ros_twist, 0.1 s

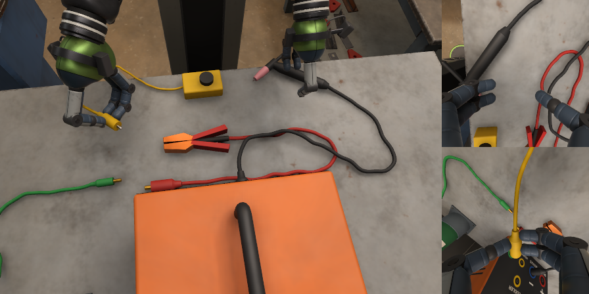R 370 -210 140, 42 1 -91, -73 60 -33, 10, tips 0 -13 129, 12 13 130, -12 14 130. L 280 164 77, 13 4 -99, 99 1 13, 57, tips 0 38 135, 12 -36 137, -12 -36 137. Base. Camera 641 -65 617, -39 8 -92, 14 99 3

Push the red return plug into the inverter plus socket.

right_twist: {linear: {x: 0.000, y: 0.000, z: 0.000}, angular: {x: 0.00, y: 0.00, z: 0.00}}
right_gripper: {position: 0.000}
right_thumb: {thumb_x: 0.000, thumb_y: 0.000, thumb_z: 0.000}
right_index: {index_x: 0.000, index_y: 0.000, index_z: 0.000}
right_middle: {middle_x: 0.000, middle_y: 0.000, middle_z: 0.000}
left_twist: {linear: {x: -0.100, y: 0.072, z: -0.058}, angular: {x: 0.35, y: 0.17, z: -0.63}}
left_gripper: {position: 0.057}
left_thumb: {thumb_x: 0.000, thumb_y: 0.000, thumb_z: 0.000}
left_index: {index_x: 0.000, index_y: 0.000, index_z: 0.000}
left_middle: {middle_x: 0.000, middle_y: 0.000, middle_z: 0.000}
cmd_vel: {linear: {x: 0.000, y: 0.000}, angular: {z: 0.00}}
